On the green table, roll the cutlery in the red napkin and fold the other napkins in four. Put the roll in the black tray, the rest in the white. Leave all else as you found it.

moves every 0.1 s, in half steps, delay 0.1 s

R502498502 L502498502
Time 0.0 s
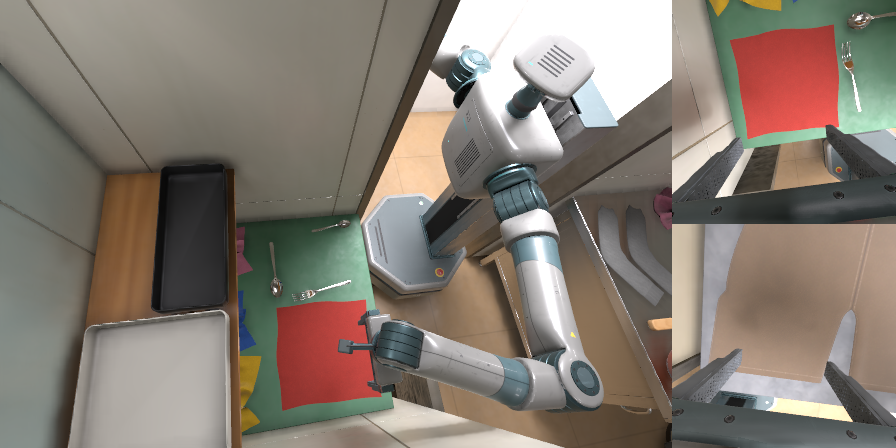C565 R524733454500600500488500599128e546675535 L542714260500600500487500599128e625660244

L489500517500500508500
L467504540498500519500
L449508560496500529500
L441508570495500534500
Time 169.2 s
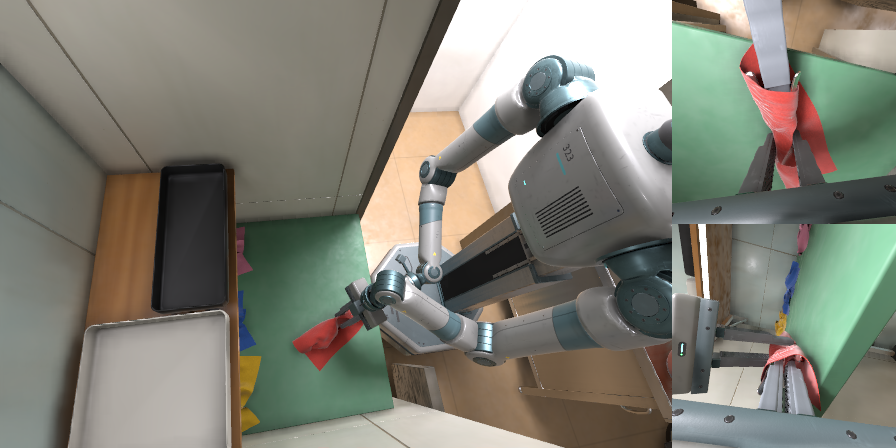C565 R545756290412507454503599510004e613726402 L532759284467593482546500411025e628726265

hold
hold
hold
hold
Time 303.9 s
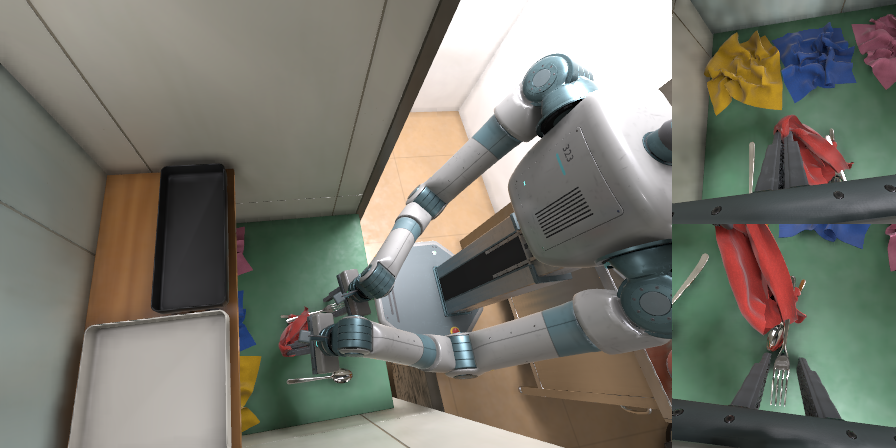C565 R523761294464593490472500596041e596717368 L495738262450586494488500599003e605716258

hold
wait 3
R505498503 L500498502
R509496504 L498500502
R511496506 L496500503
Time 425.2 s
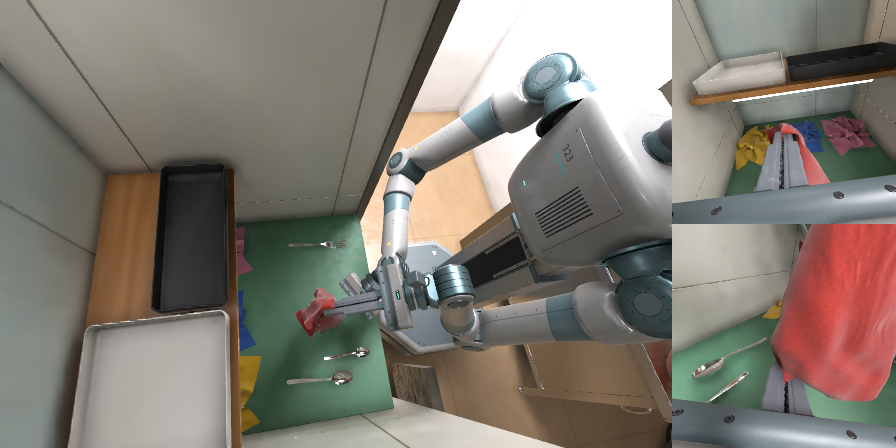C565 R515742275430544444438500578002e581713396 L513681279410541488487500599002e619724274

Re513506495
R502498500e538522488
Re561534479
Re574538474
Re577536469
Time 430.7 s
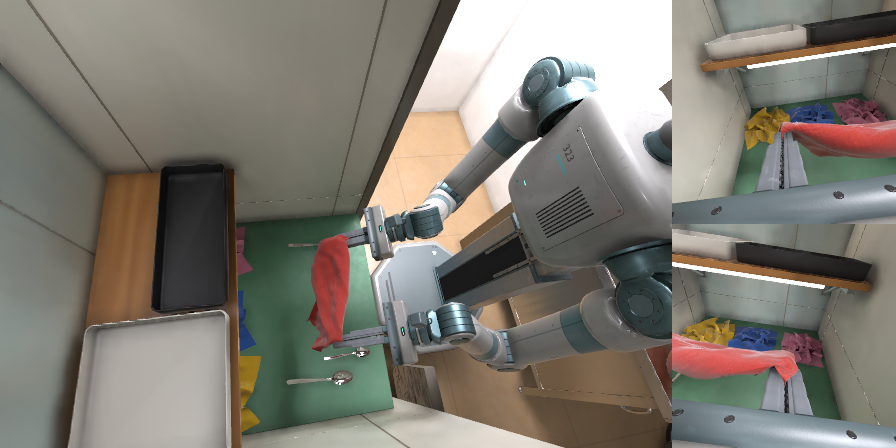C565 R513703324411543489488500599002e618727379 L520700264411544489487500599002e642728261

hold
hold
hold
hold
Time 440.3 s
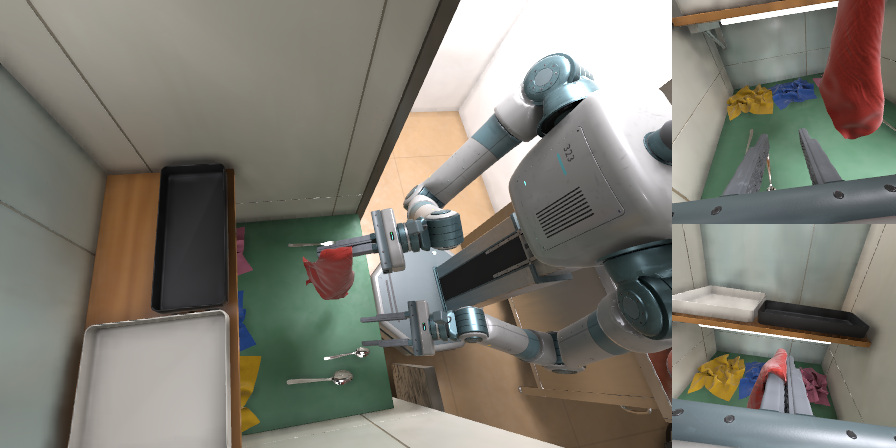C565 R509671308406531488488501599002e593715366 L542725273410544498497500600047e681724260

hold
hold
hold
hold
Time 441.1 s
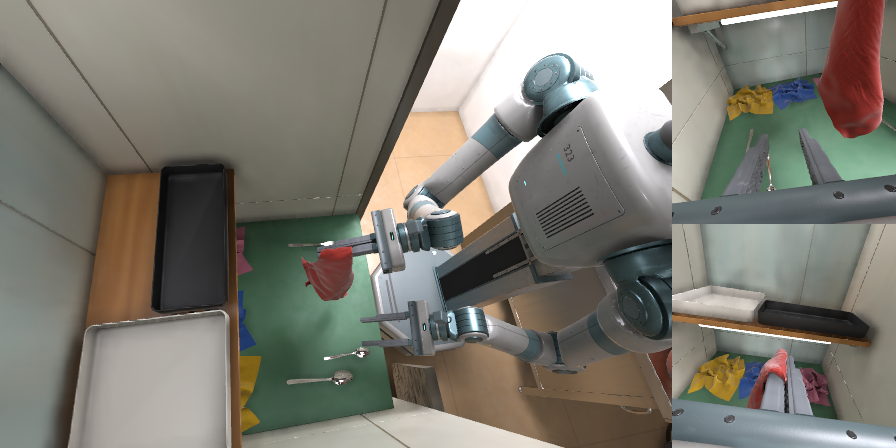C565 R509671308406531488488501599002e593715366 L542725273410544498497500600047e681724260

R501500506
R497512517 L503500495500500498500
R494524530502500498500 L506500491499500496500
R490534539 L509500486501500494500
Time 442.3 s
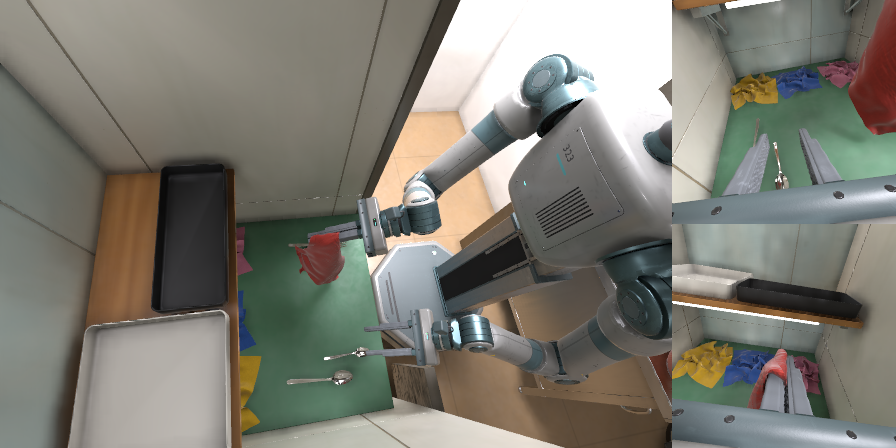C565 R504686322407536489488500599002e596720383 L545727267415552497497500600047e679724253

R498544511500496492500 L509502484500498492500
R500546502502494489500 L509502484500498492500
R501546496501492487500e502502520 L509502486500498492500
R502546491501492487500e499500516 L509502486500500492500
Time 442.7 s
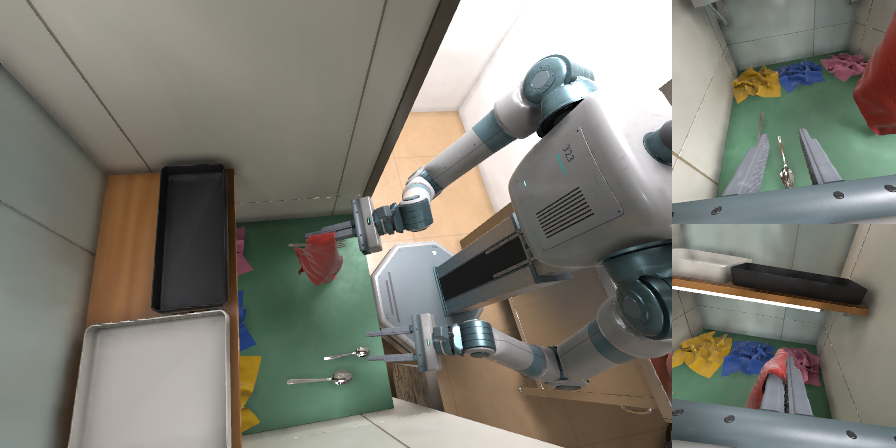C565 R503694324409540487486500599002e599722387 L546727263418557497496500600047e678723250

R503544487502492489500 L509502486500500492500
R505542483502492489500 L511502485
R506540478502490491500 L511502485499498494500
R505536474502490491500 L511504485500498492500
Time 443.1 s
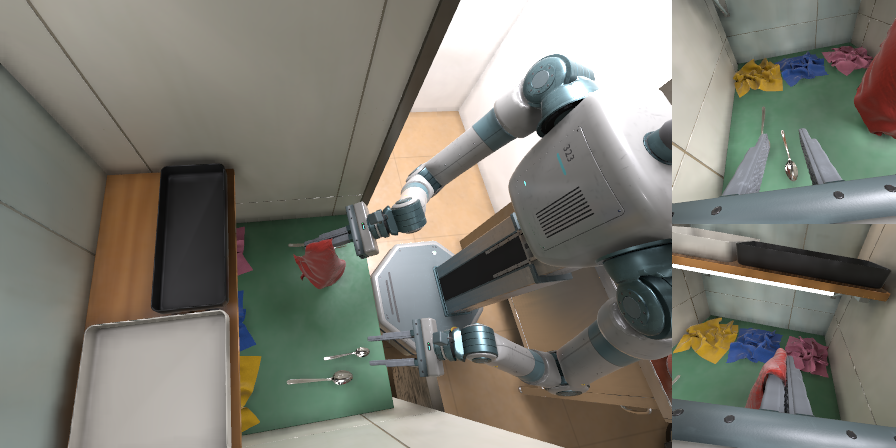C565 R503702322413547483481500598002e599722389 L548728260420560497496500600047e677723246

R504534472503488493500 L509502486500498492500
R502532473503488493500
R502532473502488491500 L503498495500500498500
R504532471502488491500
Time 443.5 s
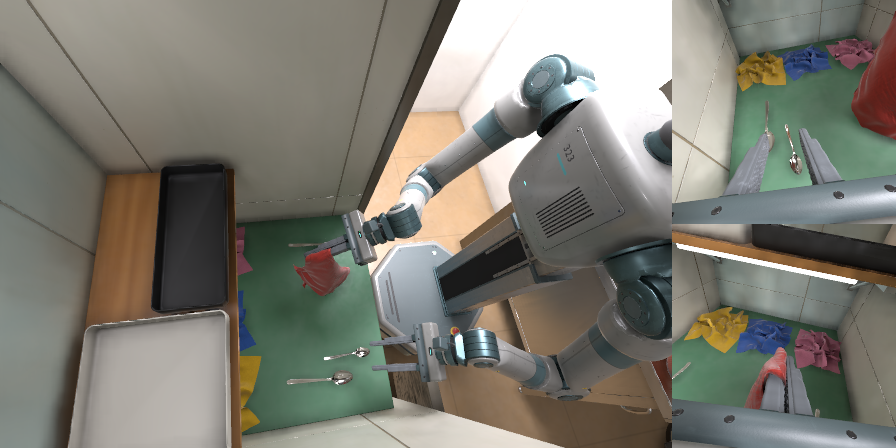C565 R504709317417551478474499597002e599722390 L549729258423564496495500600047e676722244

R506532470502488491500 L502498502
R506532470502488491500
R504530472503490493500
R502520481
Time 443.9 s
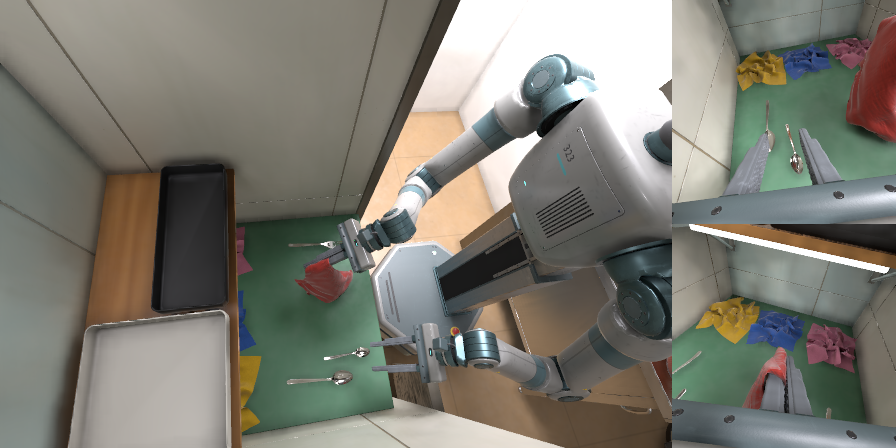C565 R504716311422556473467499594002e598722389 L549729258423564496495500600047e676722244

R503508493500496498500
hold
hold
hold
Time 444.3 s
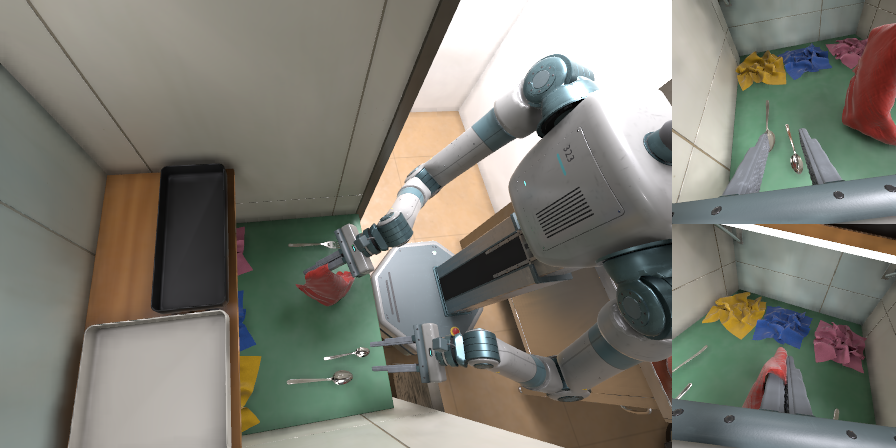C565 R504718308424558471464499593002e598721389 L549729257423564496495500600047e676722244

hold
hold
hold
R502510489502496498500
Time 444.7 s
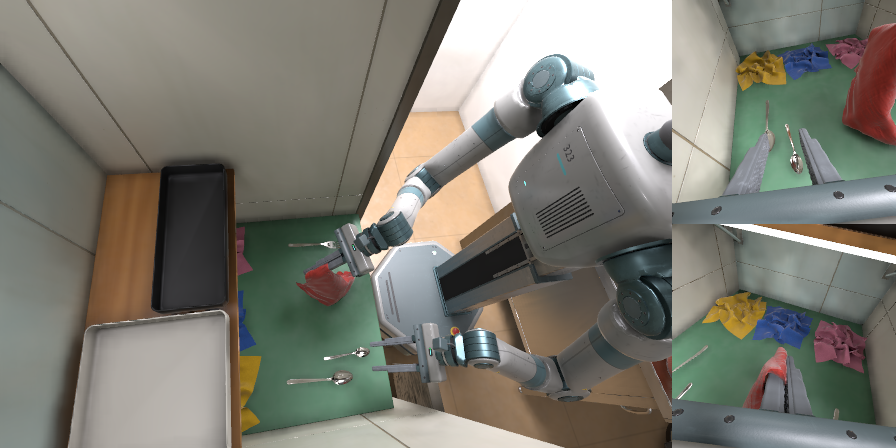C565 R504718309424558471464499593002e598721389 L549729258423564496495500600047e676722244

R504522479503492495500e487494499
R504530472503490493500e485494499
R504532472502488491500
R504532472502488491500
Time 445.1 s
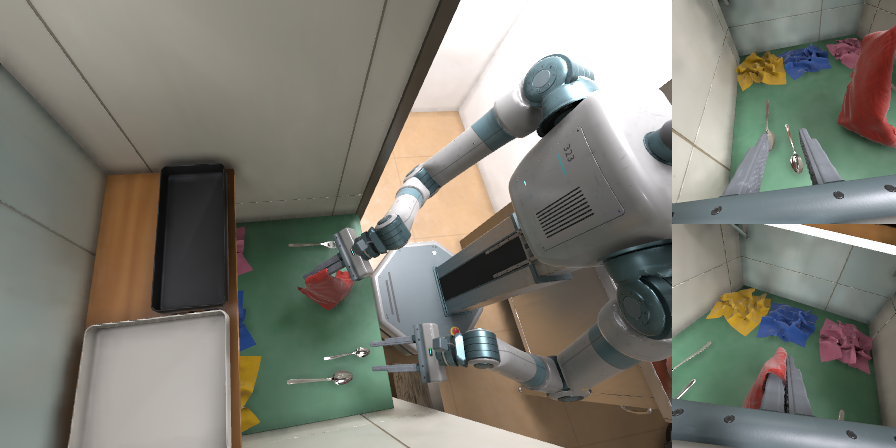C565 R504722305426560469461499592002e596721388 L549729258423564496495500600047e676722244

R504532471502488491500
R506530470503490493500
R506528470503490495500
R506526470503492495500
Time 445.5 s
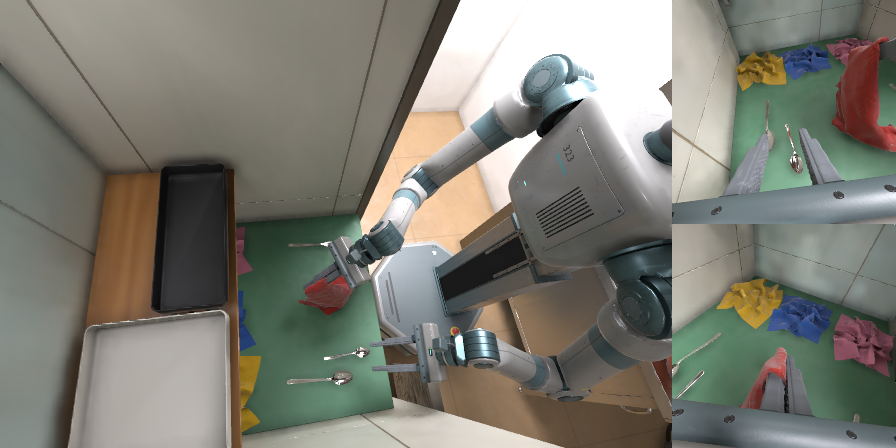C565 R505728300432564466455499589002e594720387 L549729258423564496495500600047e676722244

R504526471501492496500
R504528472501492496500
R504528472503492495500
R504526472503492495500
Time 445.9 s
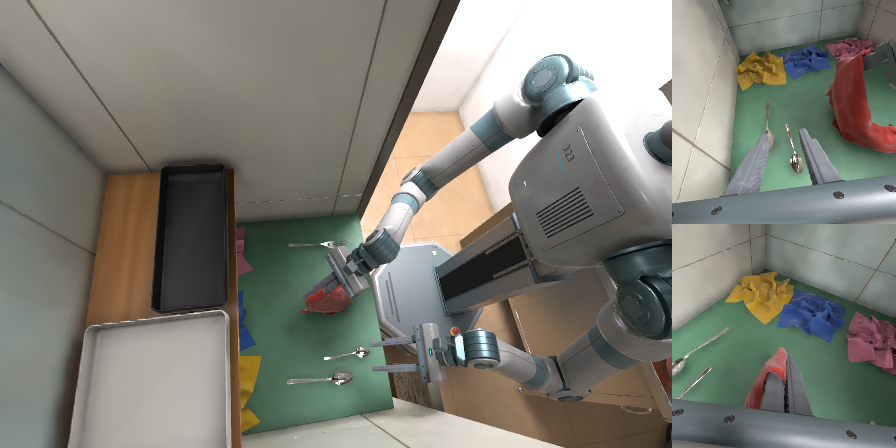C565 R505733294435567463450499587002e593719385 L549729257423564496495500600047e676722244

R504526472503492495500
R504526472503492495500
R504526471503492495500
R504526472503492495500
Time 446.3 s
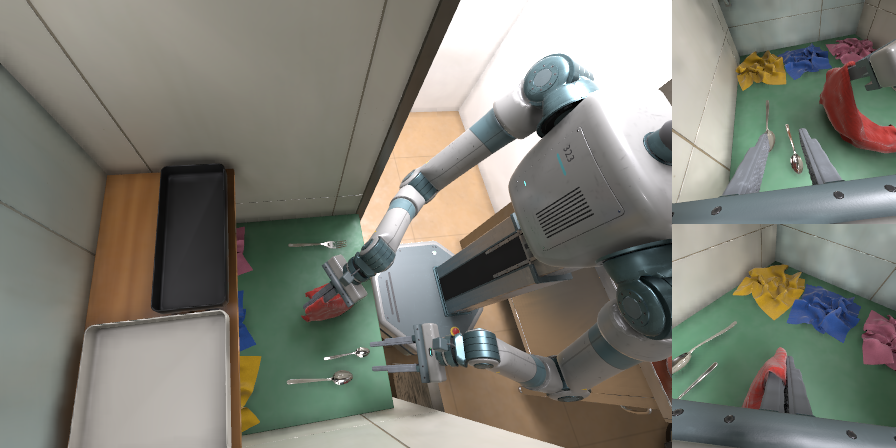C565 R506739289439569462446499584002e592718382 L549729258423564496495500600047e676722244

R504526472503492495500
R504526472501492496500
R504526472501492496500
R504526472503492495500
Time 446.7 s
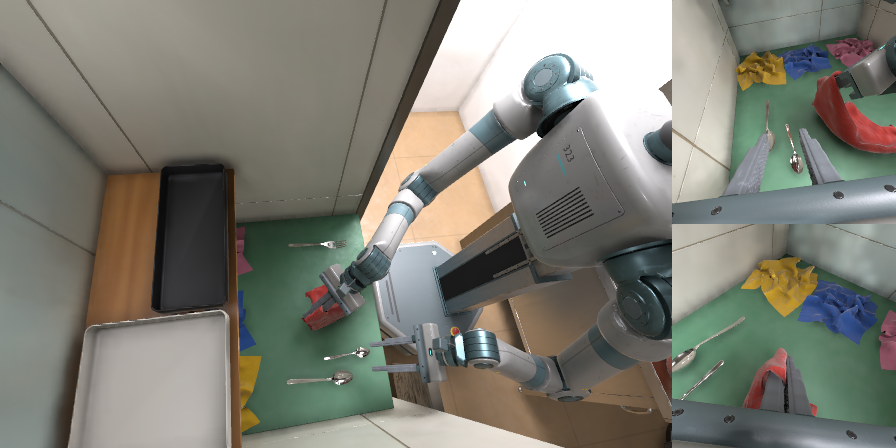C565 R506744283443572460442499582002e590717378 L549729257423564496495500600047e676722244

R504524472503492495500
R504526472503492495500
R506526472503492495500
R504526472503492495500
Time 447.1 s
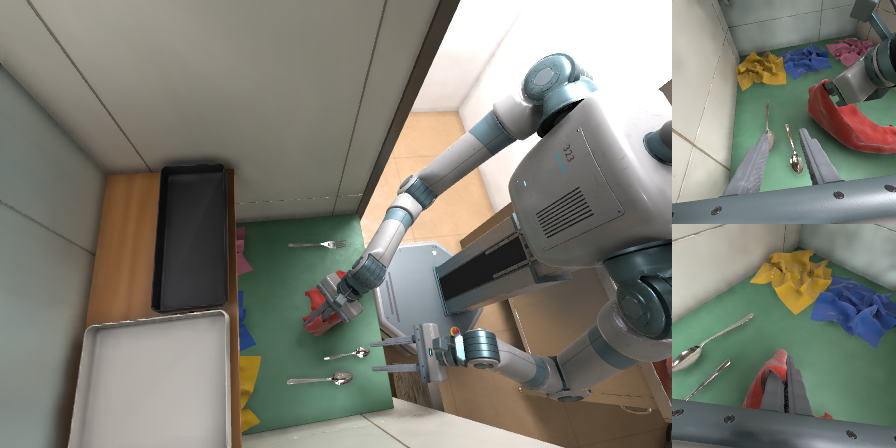C565 R506749278447574459438499579002e589715375 L549729257423564496495500600047e676722244

R504524472502492498500
R503516483502494498500
hold
hold
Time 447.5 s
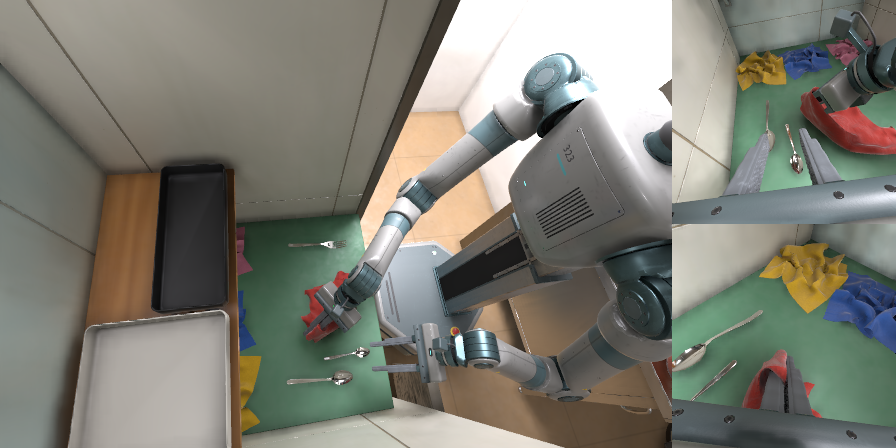C565 R507754273451576458435499576002e587714371 L549729257423564496495500600047e676722244

hold
R502498502500500500518
R502498502
hold
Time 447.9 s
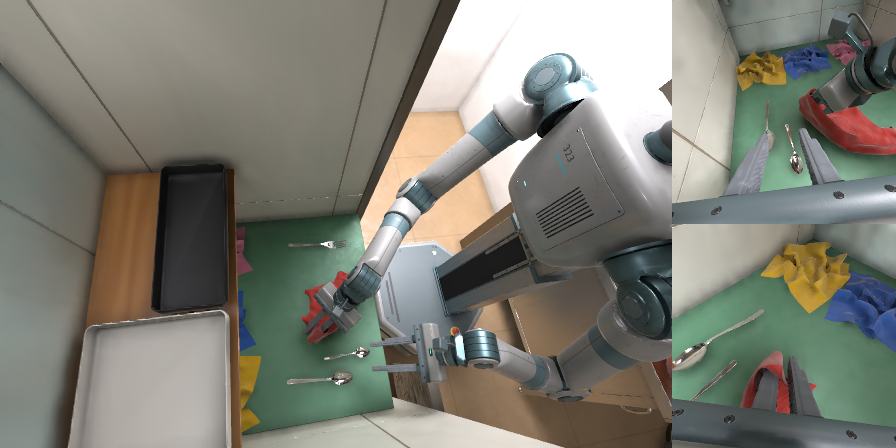C565 R507754273451577458434499575020e587714371 L549729258423564496495500600047e676722244

hold
R503494504
R509482512
R515468521
R518458529498500500503e498506527
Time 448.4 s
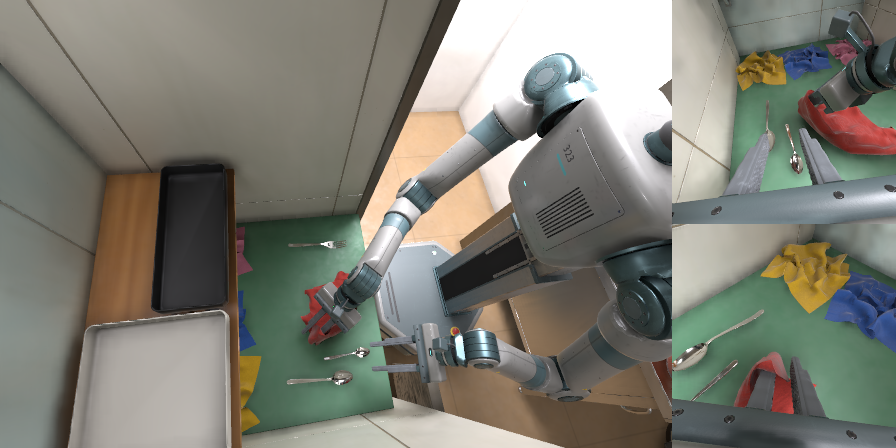C565 R507753273451577458434499575020e587714371 L549729257423564496495500600047e676722244

R521456530
R521456530500500500500
R520456528
R517456533
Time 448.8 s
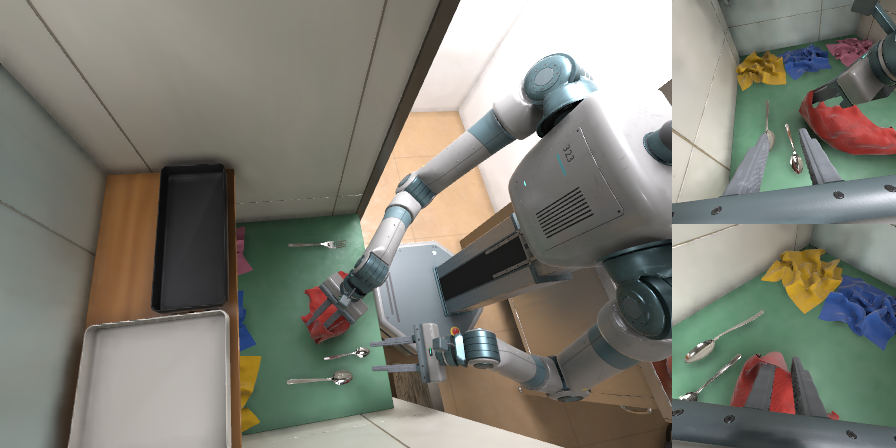C565 R511746278451576458434500575023e587715377 L549729258423564496495500600047e676722244

R516460537500502500506
R512468549502506498500
R508474560503512495505
R506480568505518493500
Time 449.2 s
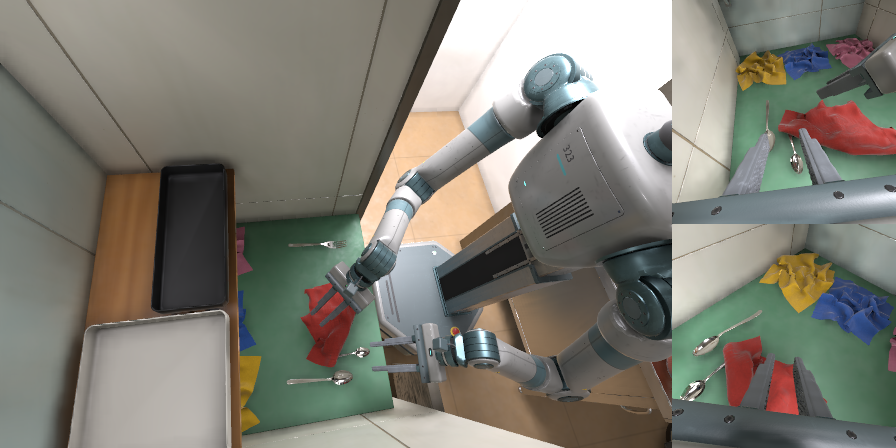C565 R514739284451577459435500576029e588716381 L549729257423564496495500600047e676722244

R505484573505520493505
R504488575505520493500
R502488577505520493505
R504488577505518493500
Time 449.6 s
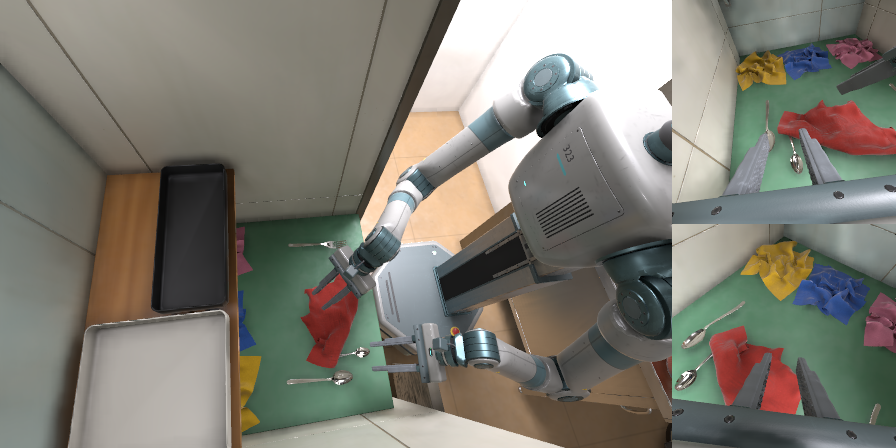C565 R514736297450580466444500583039e589717385 L549729257423564496495500600047e676722244

R504488577505518493500
R504492575505518493500
R503494573505520493503e501500526
R503496571505520493500
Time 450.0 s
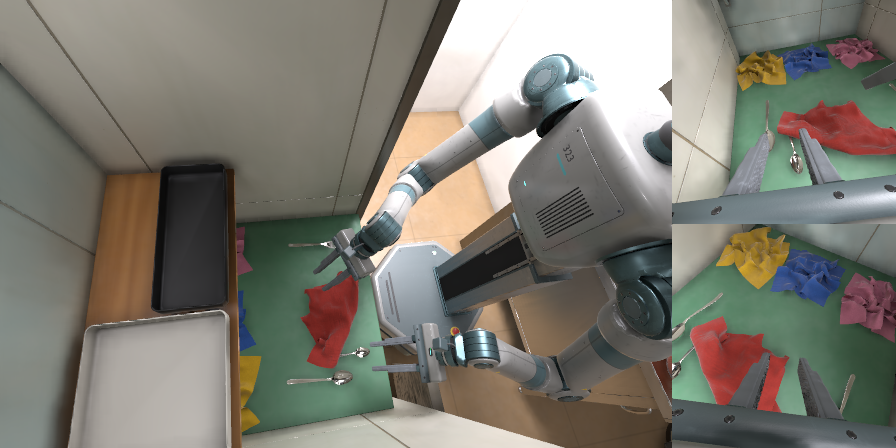C565 R515734311450583474454500589044e591718390 L549729258423564496495500600047e676722244

R501498571503520493500
R501498571503518493500
R502498567503518493500
R502498547
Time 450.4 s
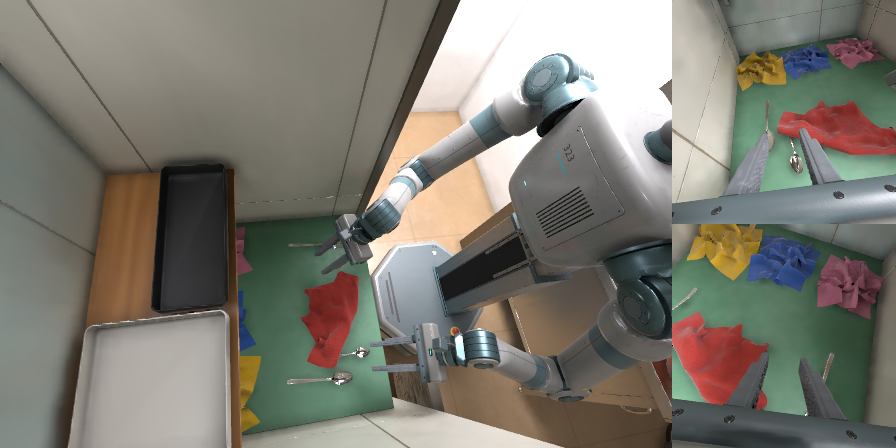C565 R515734323451585481465501594047e592719395 L549729258423564496495500600047e676722244

hold
hold
hold
hold
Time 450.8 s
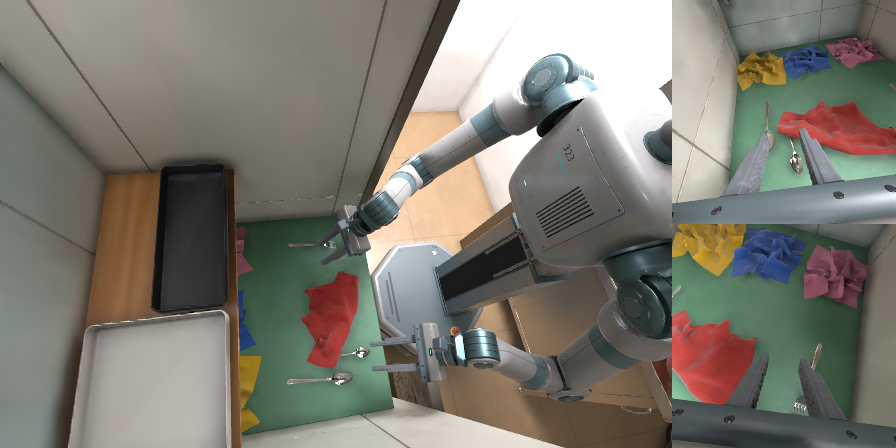C565 R515734329452586485470500595047e592719397 L549729258423564496495500600047e676722244

R502498502
R498502492500502498500 L490504502500500498500
R494508473501502496500 L470516502499498496500
R489516455502502491500 L451528502501496494500
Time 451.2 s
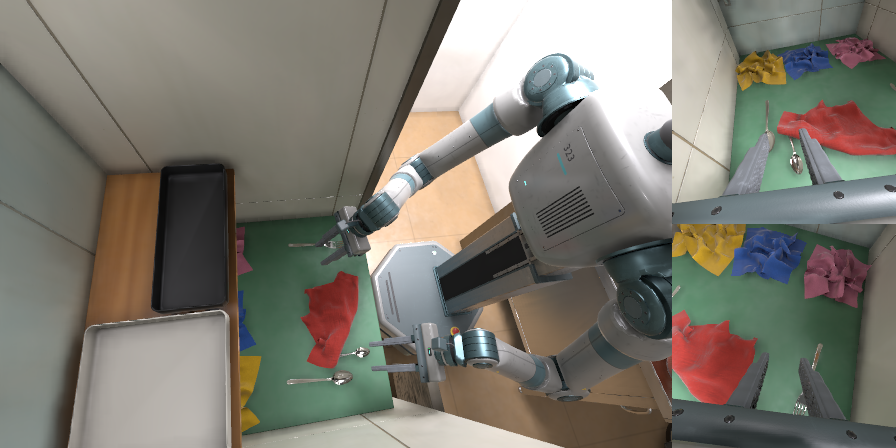C565 R515734328453587485471501596047e592719396 L548729258424564496495500600047e675722244

R486520446502502491500 L445534501500496492500
R486518446502504491497 L444534504500496492500
R488516445502504491500 L446532503501496494500
R489516447502502491500 L446532503501496494500
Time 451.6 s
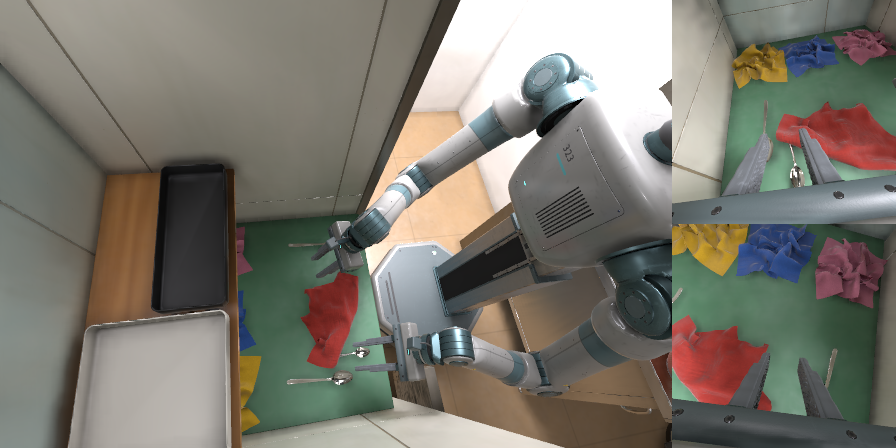C565 R512738318457590488473500596044e589717387 L538736258427568494492500600047e664725246

R488516445502502491500 L446532503501496494500
R488518445502502491497 L444532504500496492500
R486518446502504491500 L444532504500496492500
R487518448502504491500 L446532503500496492500
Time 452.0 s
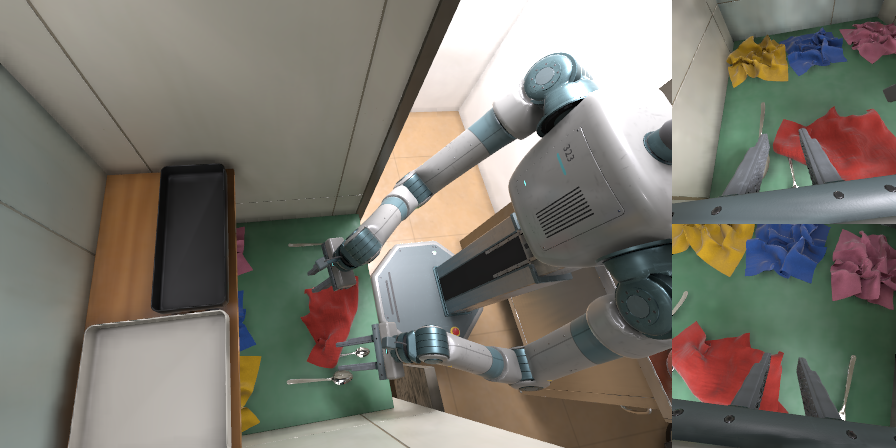C565 R509741308463592490474500597041e585714376 L527742258430571493490500599047e653726250

R487516448500504492500 L449530503501496494500
R489518449500502492497 L458530503501498496500
R490518451502502491500 L466530503
R493520457502502491500 L476530501500500498500
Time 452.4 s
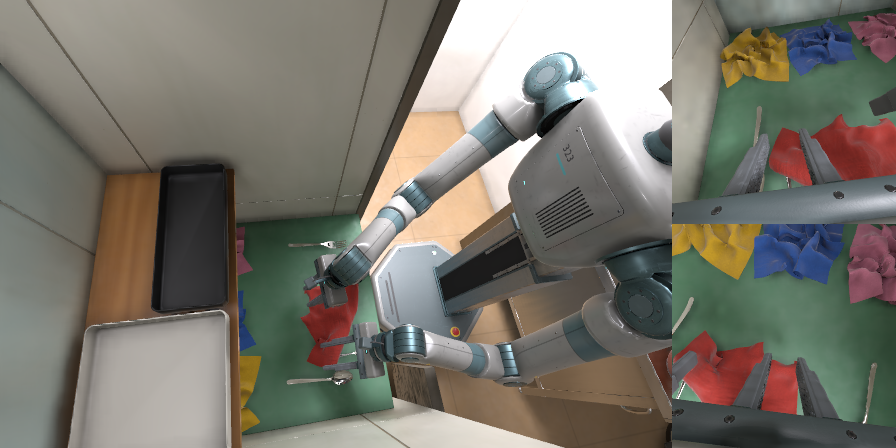C565 R507745298468594492476500597038e582709366 L518748258433574492488500599047e643726252

R494522460501502494500 L480528500
R497524468501500494500 L484526499
R499526474501500494500e481478479 L484528501
R499526476501500494500e475476487 L485528499
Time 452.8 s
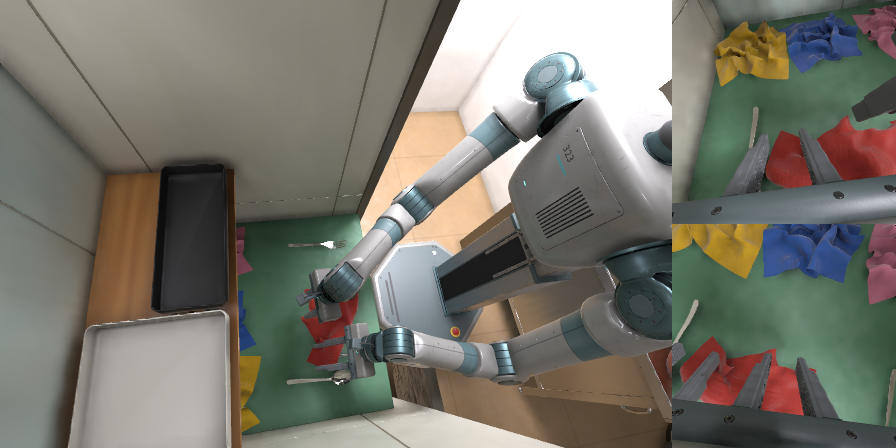C565 R505750291473596494477500597038e579704358 L514754258434575492488500599047e640726253

R500526480501500494500e473476489 L485528499
R501524484e479482490 L488522501
R501522487499500496500
R501520494
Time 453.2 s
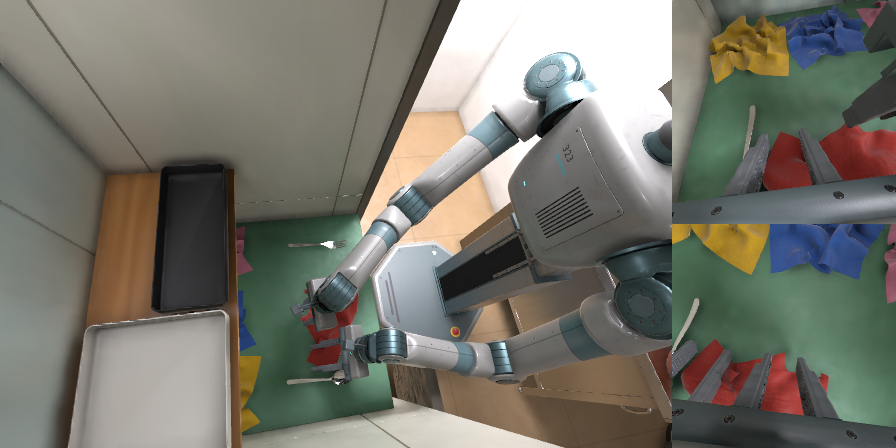C565 R505755287476597495477500597038e575701356 L511759258434575492488500599047e639726254

R500518498
R500518500
R500518500
R500514500
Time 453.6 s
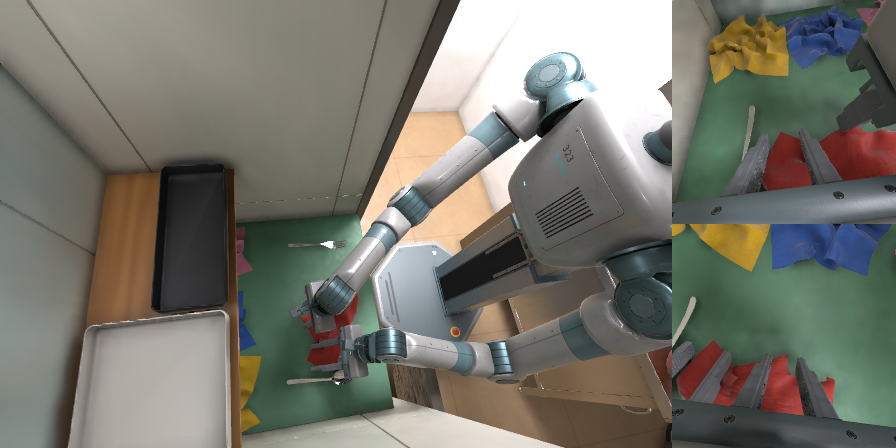C565 R505759286477597494478500597038e575700355 L511759258434575492488500599047e639726254

hold
hold
R502498502
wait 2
R500500502 L502500502
R500504502 L502506502
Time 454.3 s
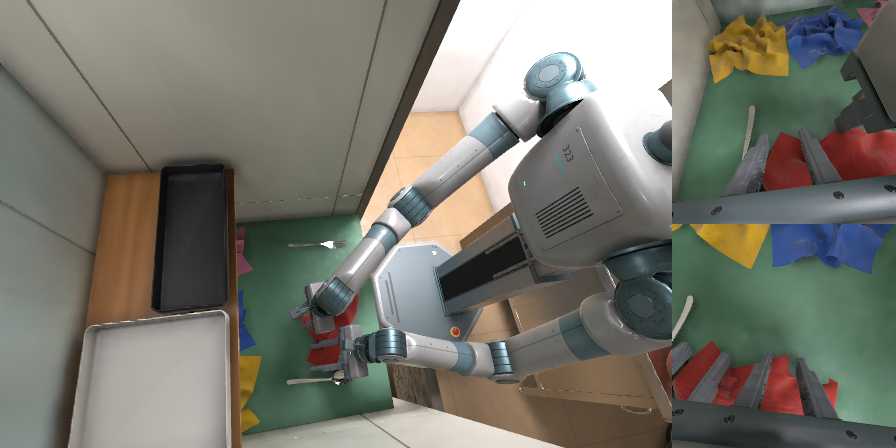C565 R504761286477597494477500597038e576700355 L511759258434575492488500599047e639726254

R502506502500500500493 L502508502500500500490
hold
hold
R502500502 L502500502
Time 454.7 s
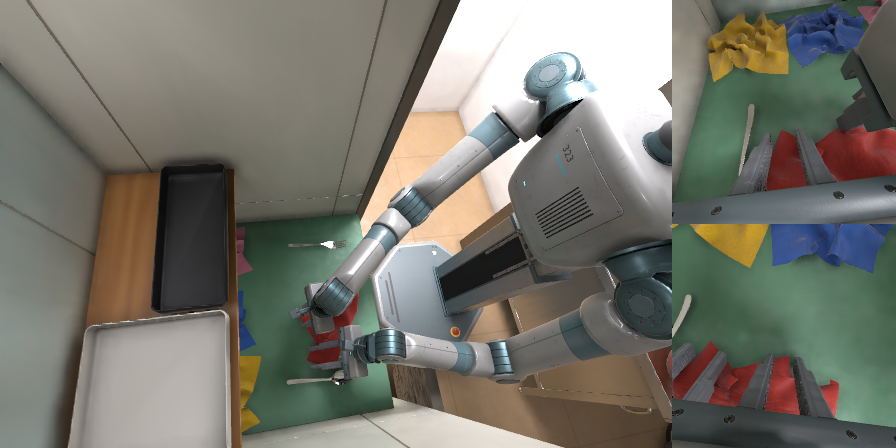C565 R505762286477597494477500597031e576700355 L511760258434575492488500599037e639726254

R500502502500500500492 L502502502500500500490
L502504502
hold
hold
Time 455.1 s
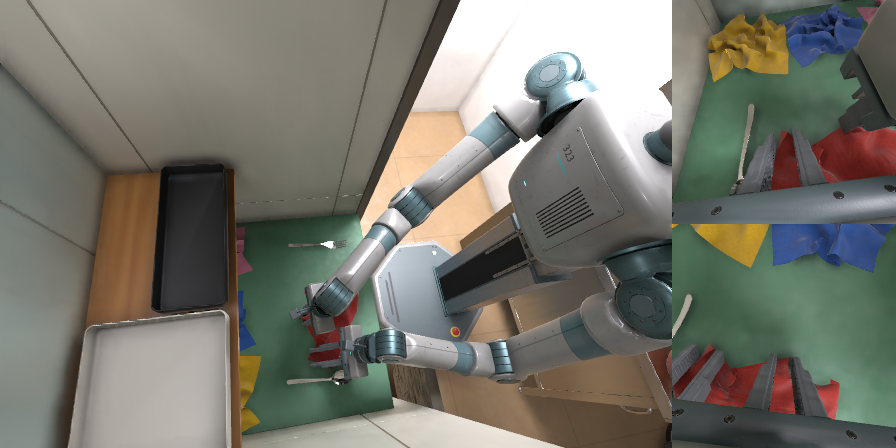C565 R505762286477597494477501597023e576700354 L511761258433574492488500599027e639726254

R500502502500500502491 L502504502500500500490
L504504501500500498490
R502504502
R500504502500500500500
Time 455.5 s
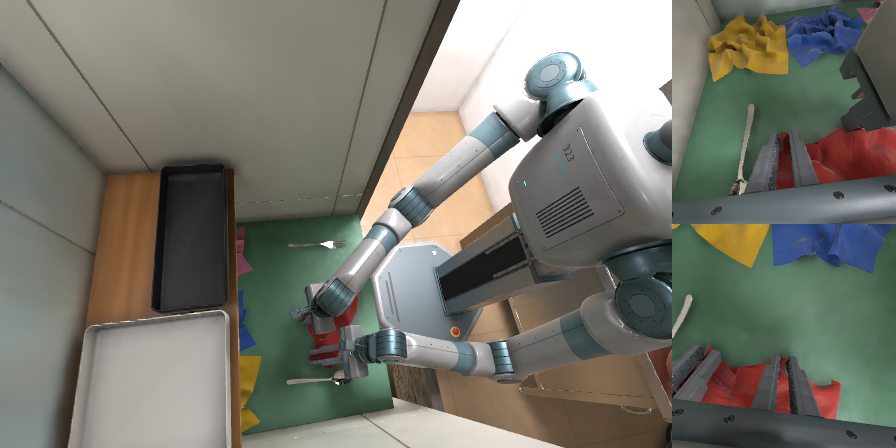C565 R505762286476597494477500597014e576700354 L511761258433574492488500599017e639726254

R500504502500500500495 L502506502500500498492
L504506501
R500502502 L504504501
hold
R500502502500500500495 L504504501500500498495
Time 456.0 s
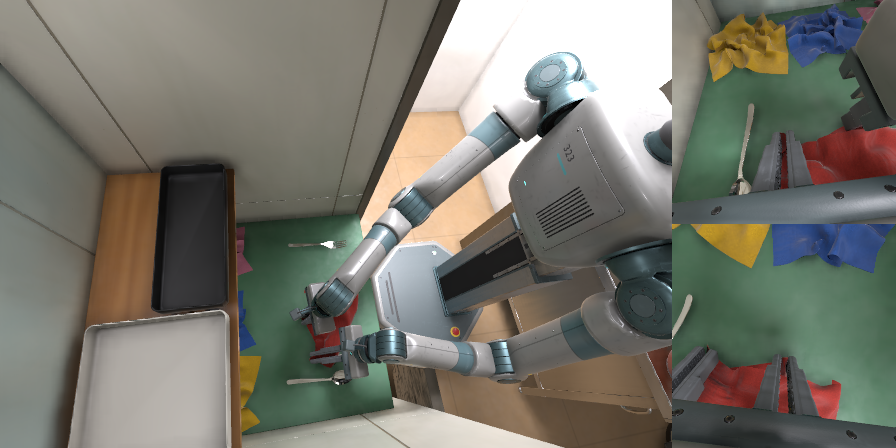C565 R505762286476597494477500597010e576700354 L512761258433574492488500599008e639726254

R502502502500500500495
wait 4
R500504502
hold
hold
R502502502 L502506502
hold
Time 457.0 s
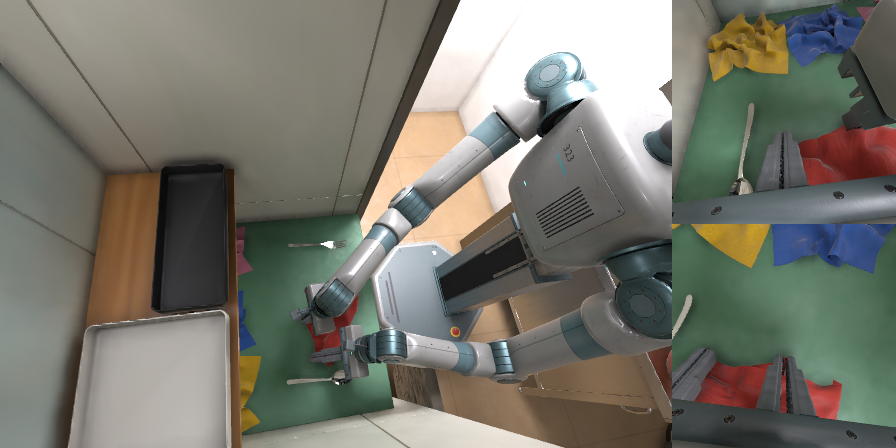C565 R505762285476597494477500597007e576700354 L512761258433574492488500599002e640726254

hold
L502504502
R500504502
hold
hold
R502502502
hold
hold
hold
R500504502
hold
hold
R500502502
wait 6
R502504502
hold
hold
R500502502
hold
hold
hold
R500504502
hold
hold
R500502502
L502506502
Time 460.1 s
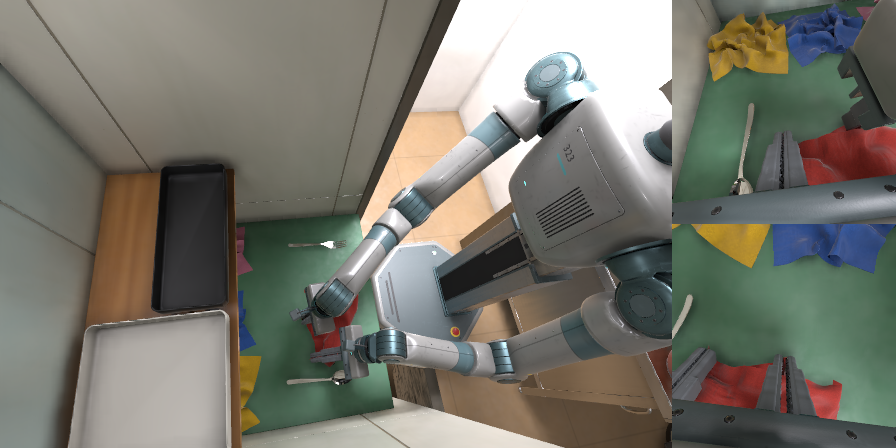C565 R505762285476597494477500597007e576700354 L512760258433574492488500599002e639726254

hold
L504504501
hold
hold
R502504502
hold
L502506502
R501502504
L502504502
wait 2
R503490504500500502500 L504492501498500500500
R503476505499502504500 L504480501498500502500
